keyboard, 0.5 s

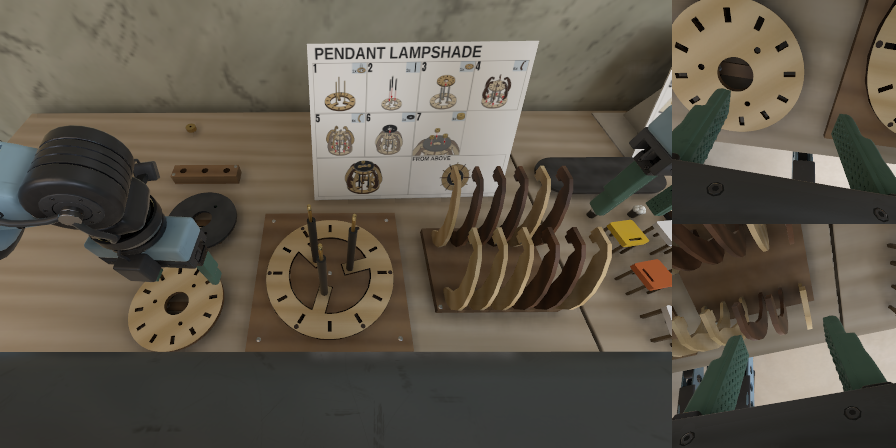R 357 284 214, -1 100 0, 100 1 0, 60. L -226 409 177, 0 100 -1, 100 0 -6, 81. Base. Head 0 57. Camera 533, 0 84 54, 100 0 0

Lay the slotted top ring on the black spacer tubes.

L> a90 f56 s6 e1
